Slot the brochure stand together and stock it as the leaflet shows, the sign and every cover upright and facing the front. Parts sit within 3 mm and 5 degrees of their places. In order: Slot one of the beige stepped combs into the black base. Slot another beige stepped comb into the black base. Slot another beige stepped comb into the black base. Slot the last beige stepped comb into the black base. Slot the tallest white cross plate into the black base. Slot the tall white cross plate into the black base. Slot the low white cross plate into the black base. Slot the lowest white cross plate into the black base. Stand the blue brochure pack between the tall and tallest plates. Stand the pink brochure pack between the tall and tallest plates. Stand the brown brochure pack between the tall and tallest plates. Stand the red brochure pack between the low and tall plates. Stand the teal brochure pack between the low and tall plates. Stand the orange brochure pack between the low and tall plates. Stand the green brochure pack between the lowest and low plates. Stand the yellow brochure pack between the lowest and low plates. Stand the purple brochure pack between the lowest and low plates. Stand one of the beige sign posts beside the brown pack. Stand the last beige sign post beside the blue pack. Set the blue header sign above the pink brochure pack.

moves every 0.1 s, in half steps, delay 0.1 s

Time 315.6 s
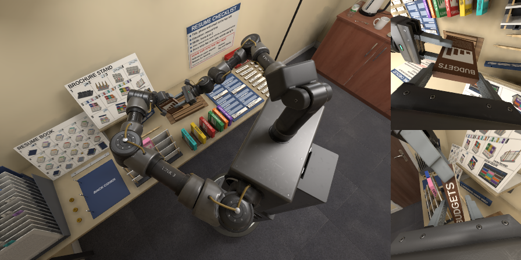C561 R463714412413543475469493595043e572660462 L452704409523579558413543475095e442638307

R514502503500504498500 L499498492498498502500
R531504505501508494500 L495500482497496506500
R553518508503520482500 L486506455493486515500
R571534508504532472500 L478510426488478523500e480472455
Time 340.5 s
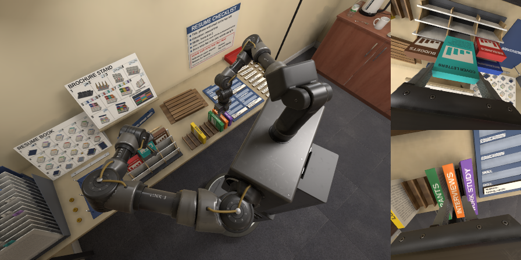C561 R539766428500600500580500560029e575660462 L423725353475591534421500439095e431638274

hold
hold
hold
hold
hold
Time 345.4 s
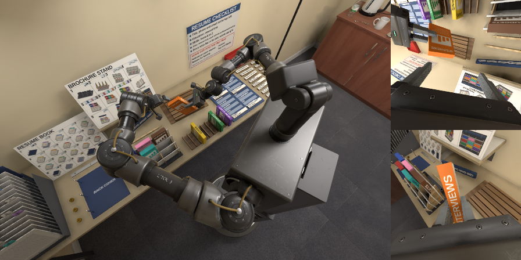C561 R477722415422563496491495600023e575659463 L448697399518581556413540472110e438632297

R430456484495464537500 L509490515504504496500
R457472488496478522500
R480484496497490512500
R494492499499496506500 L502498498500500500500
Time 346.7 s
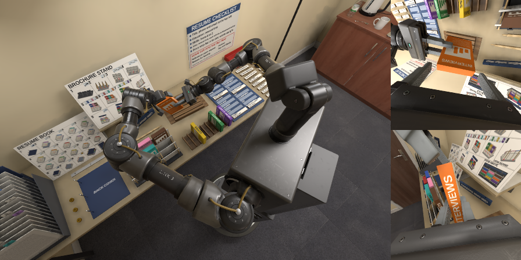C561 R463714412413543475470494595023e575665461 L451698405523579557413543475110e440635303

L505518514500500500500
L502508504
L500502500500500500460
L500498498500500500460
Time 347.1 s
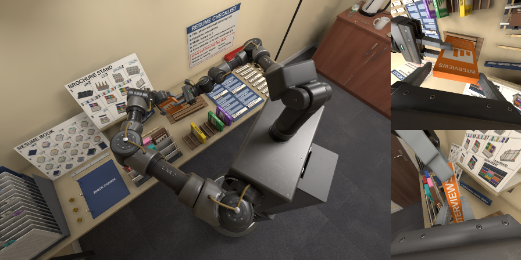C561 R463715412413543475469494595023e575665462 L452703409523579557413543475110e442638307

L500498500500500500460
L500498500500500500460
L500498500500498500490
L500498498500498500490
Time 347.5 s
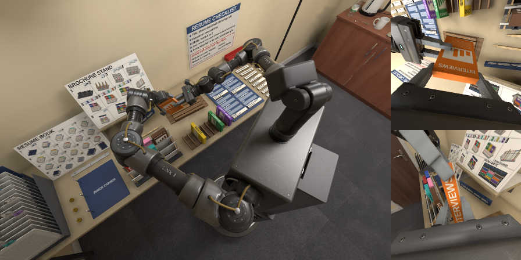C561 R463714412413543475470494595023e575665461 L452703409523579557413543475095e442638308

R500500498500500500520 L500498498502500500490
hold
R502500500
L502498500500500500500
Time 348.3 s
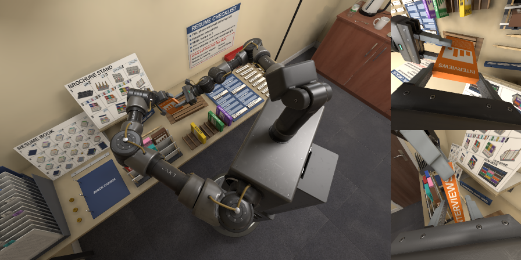C561 R464715412413544476470494595043e576665462 L452704409523579557413543475095e442638307

R586538521505534469500 L501476486498496502500
R592560520503544460500e496474504 L503474466497494508500
R594580516500550452486e454470498 L502476446495490512500
R585580513496552452500e419468491 L498488428493486515500
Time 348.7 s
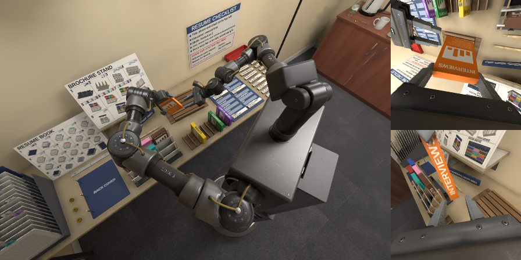C561 R481723417421561496492496600043e581661463 L452700406518581556413539471095e441635304

R579576511494550456500e398464482 L497502414489484515500
R584580515490552455500 L498508406485482517500
R596584516484556451500 L501510396484480521500e493462462
R606588515478562450500 L501514392482478524500e498460470
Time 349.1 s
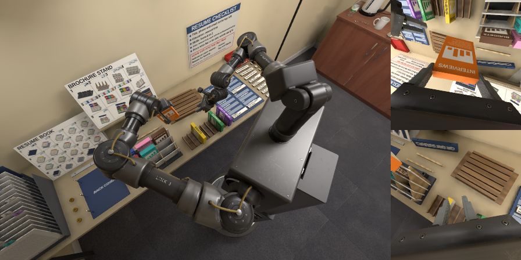C561 R499740419448584517528498596029e564656460 L452699388501586551413526458095e437629294

R607588511472562452500 L500520398482478520500e503468486
R601584506468558456500 L495532414483480517500
R582570501469550466500 L486548449487486513500
R562554499476538476500 L478564482489490509500
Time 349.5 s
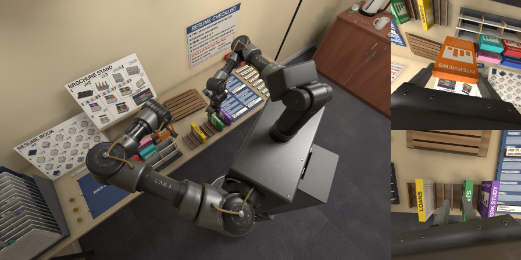C561 R522758421487598512566500575029e560660458 L451704366480590539418506443095e437622290

R536532501485522487500 L475572510
R516514501492510495500 L476568524
R506504498 L478558524e502542520
L485540517
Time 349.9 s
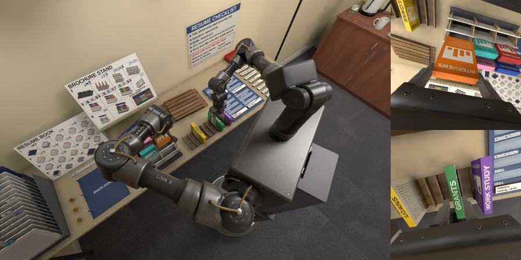C561 R531767422500600500580500560029e566664459 L446719367474591533421500439095e437632294

L493520511
R502500500 L498510504
L500502502
hold
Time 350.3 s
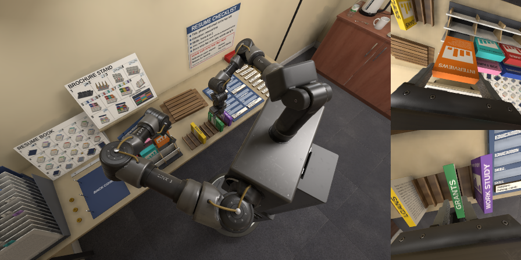C561 R531767421500600500580500560029e566664459 L444725369474591533421500439095e437637296

hold
hold
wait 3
R500510500 L500504500
R502524498 L500514500
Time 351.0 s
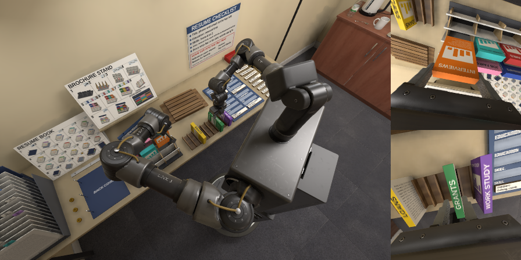C561 R531767421500600500580500560029e566664459 L444725370474591533421500439095e437637296

R502538498 L500526500
R500546500 L500534500
R500540500500502500500 L500546500
R500526500 L500556500
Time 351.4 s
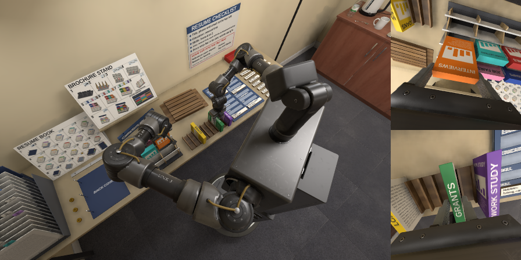C561 R531776421500600500580500560029e566669458 L444732370474591533421500439095e437641297

R500512500500500500500 L502562498e504544506
L502562498e507542507
L502554500e504538504
L502544498e506536503
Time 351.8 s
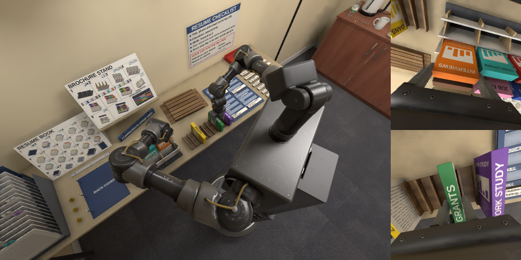C561 R531778421500600500580500560029e565672457 L444746370474591533421500439095e437651298

L502528500e504520504
L500514498
L500502498
hold
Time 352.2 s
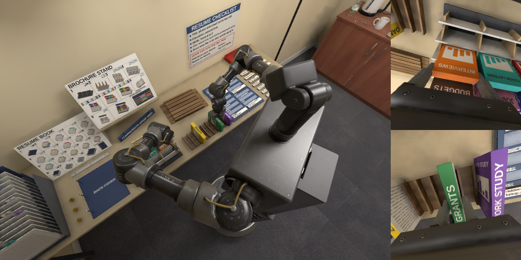C561 R531778421500600500580500560029e565672457 L444751370474591533421500439095e438656299

R502500498500500500470
hold
hold
R500498500
hold
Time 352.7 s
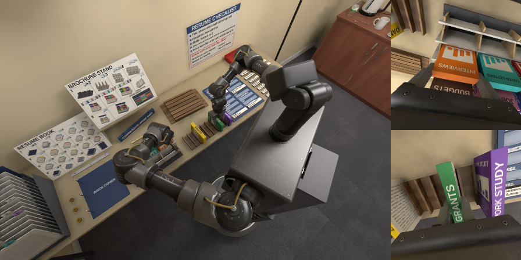C561 R531778421500600500580500560023e565672457 L444751370474591533421500439095e438656298

hold
L500500500500498500510
L500500500500498500503
R500494500 L502494500
R500484500 L500486498
R500462498e497470508 L500462498
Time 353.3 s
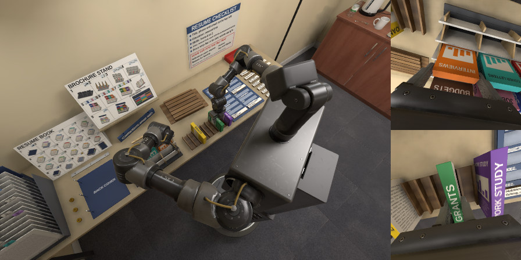C561 R531778421500600500580500560023e565672457 L444751370474591533421500438098e438656299

R500434498 L500430498
R494416499502496502500 L500406500500502500500
R484416499506490503500 L502400504e498426494
R464426499515480511500 L505408516504504496512e499432492
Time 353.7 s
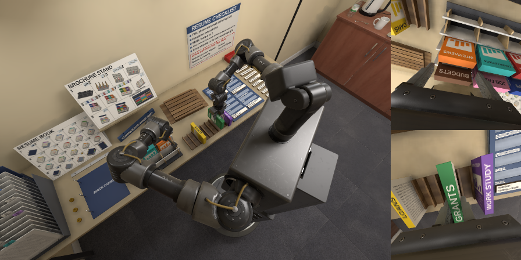C561 R530765421499600501579500561023e565663460 L443737370474591533421500439098e437647297

R436438497524466520500 L507422534509510491500e497454484
R415444495528454526500 L508432551513516485500e497474484
R395434495531448534500 L508424574518522478500e497478486
R391434491530444542500 L513422583520528472500e500486494
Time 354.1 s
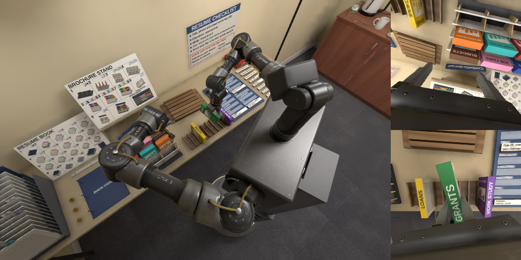C561 R518751421484598514562499578023e556654458 L445719377483590541417509445110e436636295

R391430487526442546500 L517416589522530470500e505488508
R399432486518444547500 L521422581520526474500
R409436487512450545500 L517438563514520481500
R413440489508454544500 L512454547509514483500
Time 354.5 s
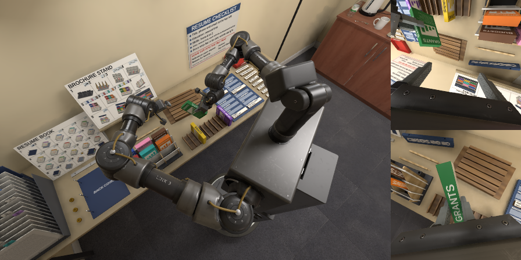C561 R494736418447583516525497597023e559654459 L448702395511583554412533466110e437633296

R406434484504450546500e582542515 L506470530505508490500
R402428482502448550500e561538507 L501484514503504494500
R414432485498454546500e536530501 L498494504
R433446488495462539500e514520499
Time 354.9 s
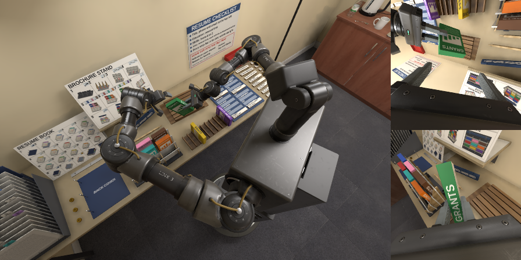C561 R474723414421561494489495599023e574662462 L450695402522579557413542474110e439632300

R455462492496474526500e502514498
R480480498497488514500e500510498
R494490499 L502498500
hold
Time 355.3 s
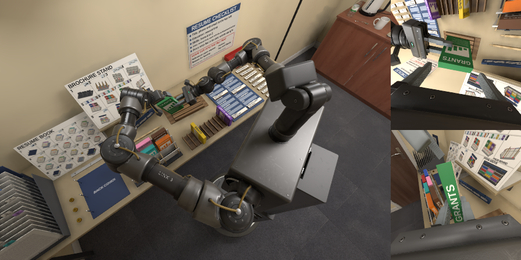C561 R463715412414544476470494595023e575665462 L450695403522579557413543474110e439632300

R500498498500500502500 L502498498502502500500
R500498500
L500500498500500500500
hold
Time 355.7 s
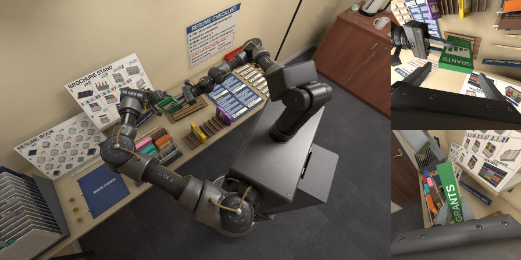C561 R463715412413543476470493595023e575665461 L450695402523579557413543475110e439632300

hold
L502508506
L505518514
L508532523500500498500
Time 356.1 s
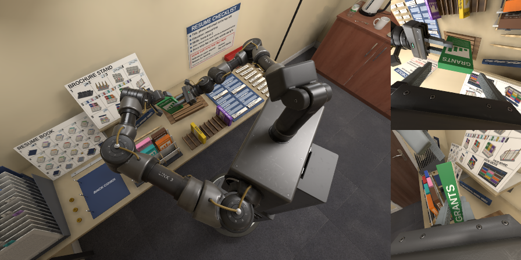C561 R463715412413543476470493595023e575665462 L450695403522579557413543475110e439633301

L510540527
L510532523
L507520513
L504508506
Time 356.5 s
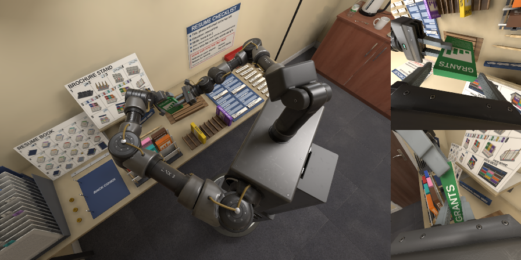C561 R463715412413544476470494595023e575665462 L452702408523579557414544475110e442638306

L500500500502500500460
L500498498500500500460
L500498498500500500460
L500500500500500500460
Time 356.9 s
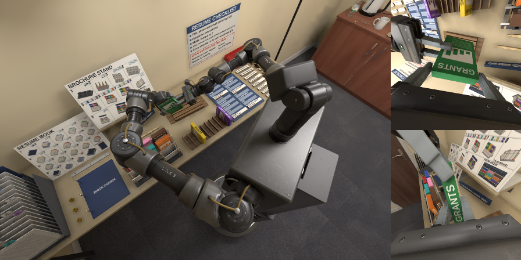C561 R463715412413543476470493595023e575665462 L452704409523579557414544475100e442639307

L500500500500500500490
L500498498500500502490
R502498498500500500520 L500498498500500502490
hold
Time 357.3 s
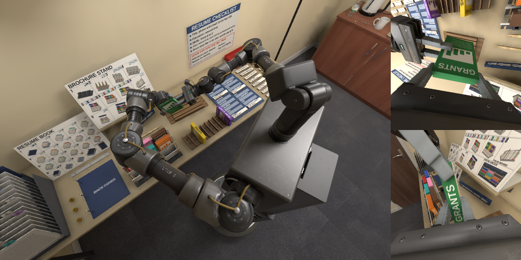C561 R463715412413543476470493595023e575665461 L452704409523579557413544475095e442639307

hold
hold
hold
hold
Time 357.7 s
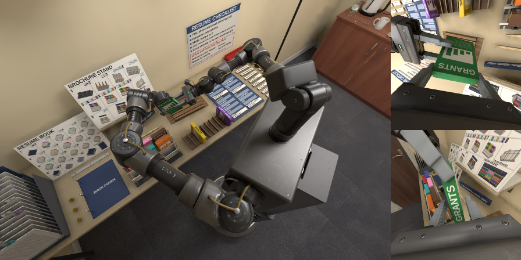C561 R463715412413543476470493595043e575665462 L452704409523579557413543475095e442639307

R502500500 L500496498
R514496501 L497484492500498500500
R530490504 L495474482
R563480509 L487470459498496504500
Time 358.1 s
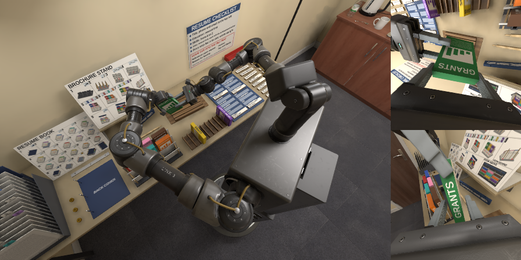C561 R465714412413544476470494595043e576665462 L451702408522579557413543474095e442638307

R589472511 L480476433497492508500e473468438
R597474506 L470486408495490510500
R594480500 L463498391493490511500
R578486500 L456504383493488513500
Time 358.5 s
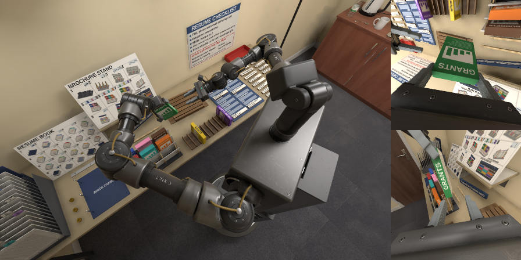C561 R484709415413544476470493595043e593661464 L446698392513582555412535468095e437632295

R560490501 L454506383491488513500e478482405
R538494501 L454508381491488513500e484480405
R520498500498500500486 L458506383491486513500e490480406
R508504499500502498500 L458506381489486513500
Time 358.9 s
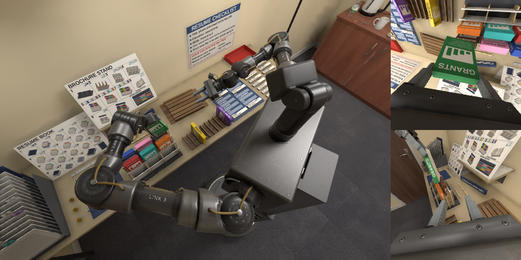C561 R495707415413544476470493595043e607658463 L436700367499586551413524457095e432629274

R502514498501508494500 L456504379489488511500
R499534492503520484500 L458504381489488511500
R499554488504530472500 L458506385489488511500e507492415
R499560488503534468500e408500506 L464508405491490511500e508494431
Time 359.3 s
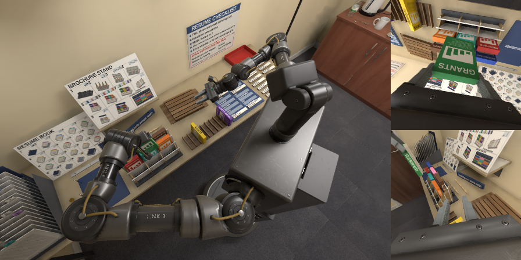C561 R496713414415551485479495598029e605659464 L428701341486589543416512448095e431627254

R501560488501534468500 L470508426493492509500e508500449
R503558488502534470500 L475506440495492506500e508502457
R503556488500534470500 L478510448494492504500e507506463
R503554488498534470500 L479518462496494504500e504510476
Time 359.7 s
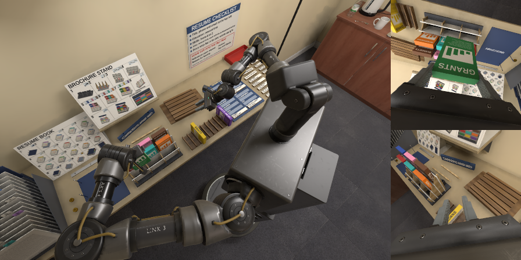C561 R496725411428569505503496600029e583658464 L421703325478590537419504442095e433627241

R501552490496534470500 L478524472496496502500e501512486
R501552492496534470500 L476526476496498502500e501510490
R505564490491540465500e363488425 L475538490498498502500
R510582481482552455500e391520425 L473558512498498502500
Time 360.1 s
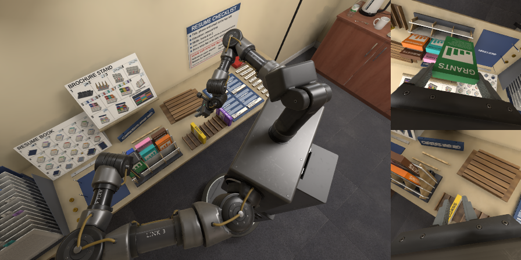C561 R496737408447583517527498596029e546647453 L416709319475591534420501440095e434629237

R514596471476560452500e418540437 L472574530498498502500
R509598465470562452500e450554452 L471580539
R507586465467558461500e482560473 L471574539
R507570469469546470500e497554486 L478564530
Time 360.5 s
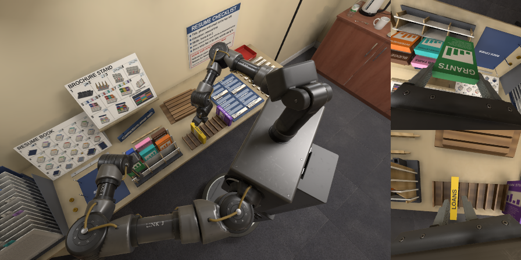C561 R498757401486598513565499576029e529655440 L409725325474591533421500439095e431638244

R506548475478532482500 L488542521
R505526486487518491500 L495522512
R501510494494508497500 L499506506
R500502498 L500500502
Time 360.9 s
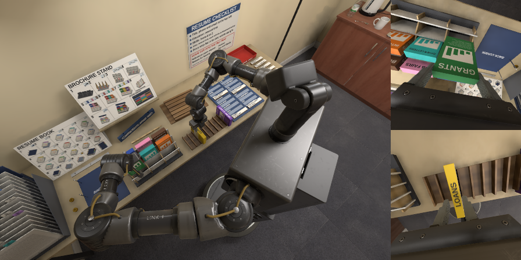C561 R499766397500600501579500561029e529664438 L406734329474591533421500439095e430644250

hold
hold
hold
hold
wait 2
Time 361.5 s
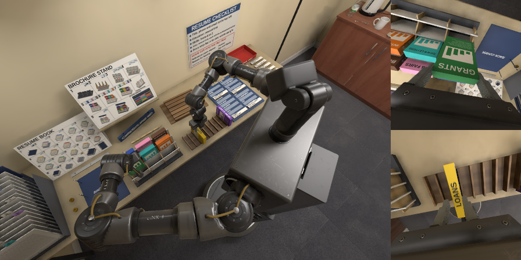C561 R499767397500600500580500560029e529664438 L406734329474591533421500439095e430645250

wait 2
R502510502 L502504500
R502524504498502500500 L502512500
R502540502 L502524500
R502548500 L500536500
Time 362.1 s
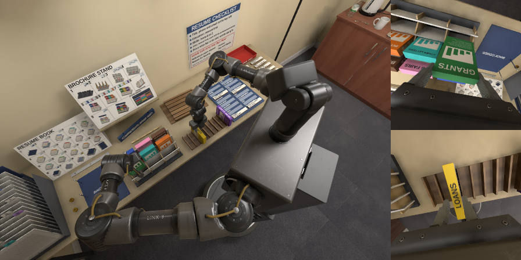C561 R499769397500600500580500560029e530666438 L406735329474591533421500439095e430646250

R500540500 L500548500
R500524500500500502500 L502558500
R502512498 L502562500
L502562500
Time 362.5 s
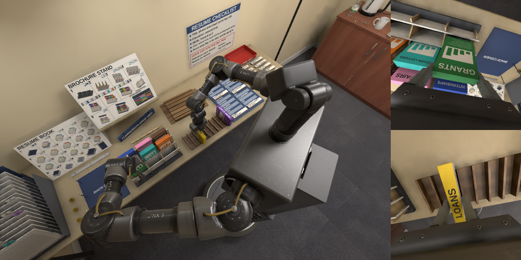C561 R499777397500600499580500560029e530672437 L406746329474591533421500439095e430653252

R500498500 L502554500e503530512
L502548498
L500530500
R500500500 L502514498
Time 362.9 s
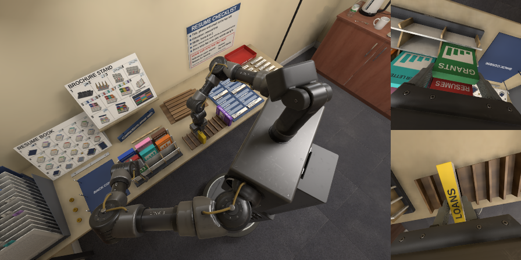C561 R499778397500600499580501560029e530672437 L406758329474591533421500439095e431660255

L502502500
hold
hold
R500500500500500500470
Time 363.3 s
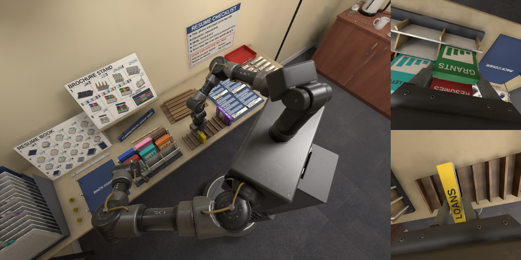C561 R499778397500600499580501560029e530672437 L406760329474591533421500439095e431662255

hold
hold
hold
hold
hold
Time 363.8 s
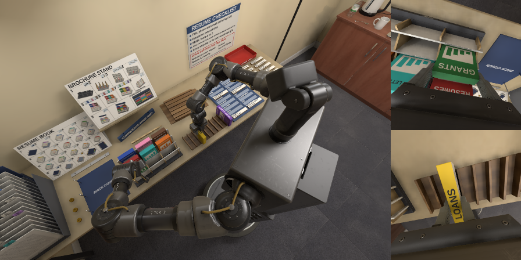C561 R499778397500600500580501560023e530672436 L406760329474591533421500439095e431662255

L500500500500500500510
L500500500500500500509
hold
hold
R500492500 L500494500
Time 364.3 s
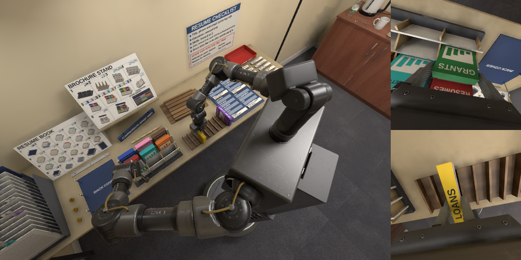C561 R499778397500600500580501560023e530672436 L406760329474591533421500439104e431662255

R500482500 L500484500
R500458500 L500460500
R502426500500498500500 L502428498
R496410504504494504500 L506412505e493440489
